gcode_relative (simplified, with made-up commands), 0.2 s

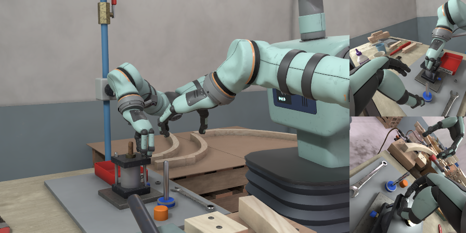R 502 -3 113, 0 1 -100, -11 99 1, 4, tips 15 26 91, 16 47 91, 5 36 58. L 448 130 200, -11 -56 -82, -98 20 0, 60, tips 12 -3 105, 20 -75 105, 6 -76 105. Base. Camera 705 865 346, -30 -94 -15, -95 31 0

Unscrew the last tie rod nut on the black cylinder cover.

T1 G91 G1 X0.0 Y0.0 Z0.0 A0.0 B0.0 C0.0 S5.8
T1 M100 (thumb) -0.2 -1.7 0.6
T1 M100 (index) -0.4 3.1 0.6
T2 G91 G1 X0.0 Y0.0 Z0.0 A0.0 B0.0 C0.0 S60.3
